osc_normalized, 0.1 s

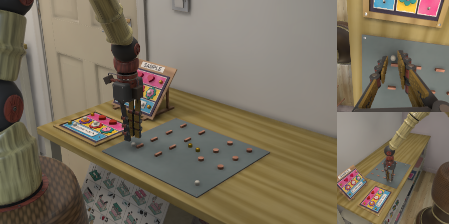R 414 423 46, 0 0 -100, 80 59 0, 23. Base. Camera 83 -966 716, 29 87 -39, 95 -32 -3

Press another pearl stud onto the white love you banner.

[0.000, 0.000, 0.000, 0.000, 0.000, 0.000, 0.64, 0.000, 0.000, 0.000]
